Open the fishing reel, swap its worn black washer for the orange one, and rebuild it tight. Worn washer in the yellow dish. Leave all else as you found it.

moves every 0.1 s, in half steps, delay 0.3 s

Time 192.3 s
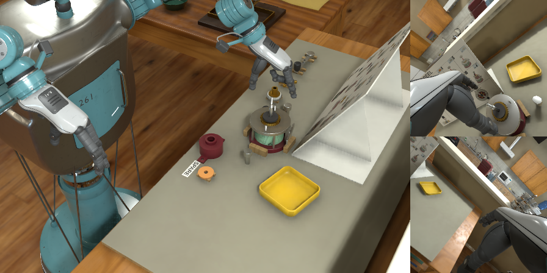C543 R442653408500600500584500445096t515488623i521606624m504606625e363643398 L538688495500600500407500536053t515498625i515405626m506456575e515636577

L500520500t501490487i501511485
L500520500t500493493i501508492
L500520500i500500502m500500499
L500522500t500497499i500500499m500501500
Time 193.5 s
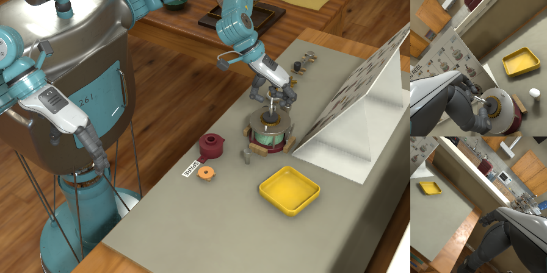C543 R442653408500600500584500445096t515488623i521606624m504606625e363643398 L538701495500600500407500536023t516480607i517427607m506456573e517642577

L500520500i500499500m500500501
L500520500
L500520500
L500520500
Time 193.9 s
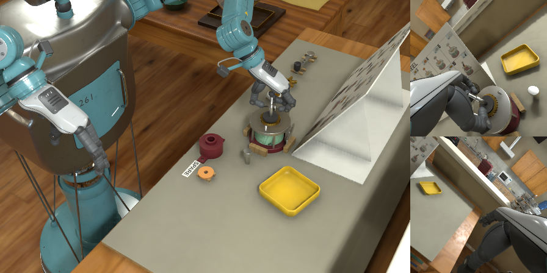C543 R442653408500600500584500445096t515488623i521606624m504606625e363643398 L538705495500600500407500536023t516479606i517427607m506457574e517643576

L500520500
L500516500
L500510500
hold
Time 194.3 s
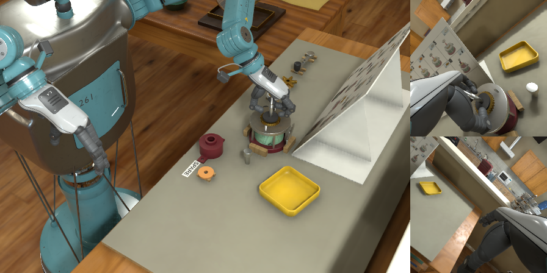C543 R442653408500600500584500445096t515488623i521606624m504606625e363643398 L538709495500600500407500536023t516480606i517427607m506456574e518645576

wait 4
Lt501495500i500504501
hold
Lt500498500i500500501
Li500501498m500500499
